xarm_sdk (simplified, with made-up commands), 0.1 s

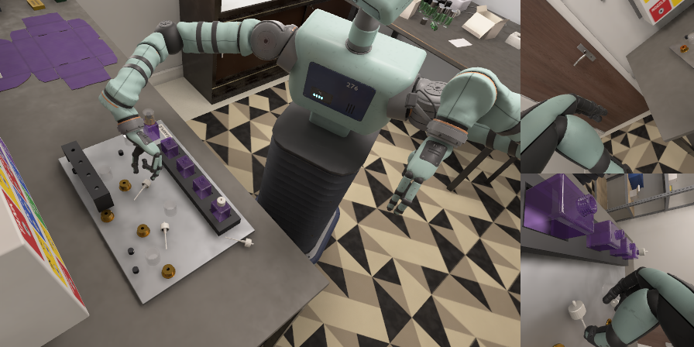R 531 -337 64, 50 9 -86, -18 98 0, 23, tips 13 15 104, 13 63 105, 5 36 62. L 413 227 311, 0 0 -100, -100 0 0, 81, tips 13 10 103, 18 -89 104, 3 -90 105. Base. Camera 905 119 784, -60 -22 -77, -49 86 14
right.set_servo_cartesian([531.0, -337.2, 63.7, -179.7, 30.8, -169.5])
right.set_gripper_position(237)
right.move_thumb(13.2, 14.7, 104.0)
right.move_index(12.9, 63.4, 105.0)
right.move_middle(5.4, 36.3, 62.1)
left.set_servo_cartesian([413.0, 226.5, 311.0, -179.9, -0.1, -90.0])
left.set_gripper_position(850)
left.move_thumb(12.7, 10.3, 103.3)
left.move_index(17.8, -89.1, 104.2)
left.move_middle(3.4, -89.6, 105.2)
base.move(0.0, 0.0, 0.0)

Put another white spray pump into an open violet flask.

right.set_servo_cartesian([530.7, -337.0, 44.8, -179.6, 26.7, -169.9])
right.set_gripper_position(234)
right.move_thumb(13.3, 14.6, 104.0)
right.move_index(12.6, 63.0, 105.0)
right.move_middle(5.4, 36.5, 61.9)
left.set_servo_cartesian([413.4, 226.6, 310.8, -179.9, -0.1, -90.0])
base.move(0.1, 0.1, 0.0)
